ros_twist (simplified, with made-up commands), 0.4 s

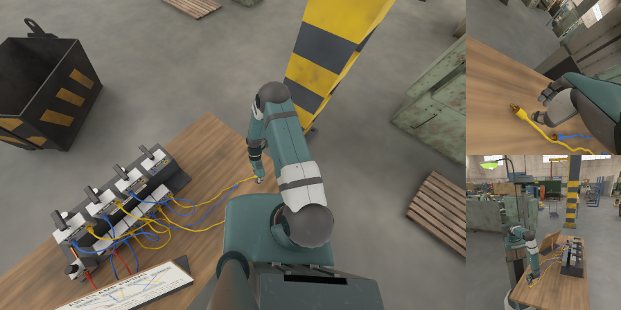R 350 60 877, -5 9 -99, -93 -36 1, 25, tips 15 27 125, 21 67 125, 4 66 125. Base. Head 3 63. Camera 3 176 1811, 45 2 -89, 5 -100 0

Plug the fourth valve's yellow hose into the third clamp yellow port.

twist: {linear: {x: 0.018, y: 0.016, z: 0.000}, angular: {x: -0.01, y: 0.00, z: 0.04}}
gripper: {position: 0.026}
thumb: {thumb_x: 0.000, thumb_y: 0.000, thumb_z: 0.000}
index: {index_x: 0.000, index_y: 0.000, index_z: 0.000}
middle: {middle_x: 0.000, middle_y: 0.000, middle_z: 0.000}
cmd_vel: {linear: {x: 0.000, y: 0.000}, angular: {z: 0.000}}
head: {pan: 0.00, tilt: 0.00}
